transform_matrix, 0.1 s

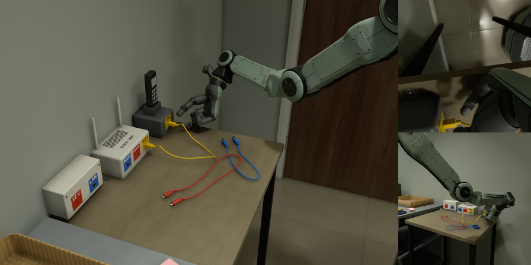R 712 -156 833, 60 78 -19, -36 5 -93, 11, tips 18 35 149, 21 78 150, 8 52 85, -13 48 77. Base. Camera 133 1035 1608, 34 -78 -53, -92 -40 0
matrix: 0.719 -0.360 0.595 0.712 -0.622 0.050 0.781 -0.156 -0.311 -0.932 -0.188 0.833; gripper: 0.011; thumb: 0.018 0.035 0.149; index: 0.021 0.078 0.150; middle: 0.008 0.052 0.085; ring: -0.013 0.048 0.077
base: 0.000 0.000 0.000

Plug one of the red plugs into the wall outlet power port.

matrix: 0.720 -0.358 0.594 0.698 -0.620 0.052 0.783 -0.162 -0.311 -0.932 -0.185 0.845; gripper: 0.010; thumb: 0.019 0.035 0.149; index: 0.021 0.077 0.150; middle: 0.008 0.052 0.089; ring: -0.013 0.048 0.080
